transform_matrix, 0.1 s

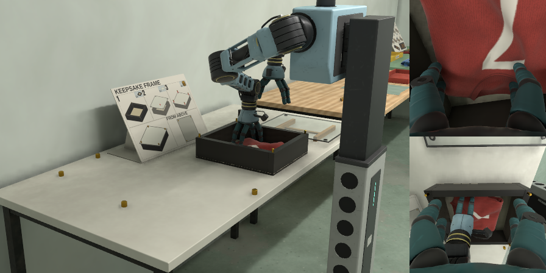R 321 -173 1001, 0 9 -100, -100 0 0, 112, tips 19 -66 131, 19 66 131, -19 66 131, -19 -66 131. L 370 -71 838, 0 4 -100, 15 99 4, 112, tips 19 66 131, 19 -67 131, -19 -67 131, -19 66 131. Base. Camera -575 1591 1446, 54 -79 -30, -82 -57 0
right matrix: 0.000 -1.000 0.002 0.321 -0.996 0.000 0.087 -0.173 -0.087 -0.002 -0.996 1.001; gripper: 0.112; thumb: 0.019 -0.066 0.131; index: 0.019 0.066 0.131; middle: -0.019 0.066 0.131; ring: -0.019 -0.066 0.131
left matrix: -0.988 0.153 0.004 0.370 0.153 0.988 0.036 -0.071 0.002 0.036 -0.999 0.838; gripper: 0.112; thumb: 0.019 0.066 0.131; index: 0.019 -0.067 0.131; middle: -0.019 -0.067 0.131; ring: -0.019 0.066 0.131
base: 0.000 0.000 0.000

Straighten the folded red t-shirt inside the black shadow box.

right matrix: 0.000 -1.000 0.002 0.321 -0.996 0.000 0.086 -0.173 -0.086 -0.002 -0.996 1.001
left matrix: -0.987 0.158 0.000 0.370 0.158 0.987 0.034 -0.071 0.005 0.033 -0.999 0.831; thumb: 0.019 0.066 0.132; index: 0.019 -0.066 0.131; middle: -0.019 -0.066 0.131; ring: -0.019 0.065 0.131
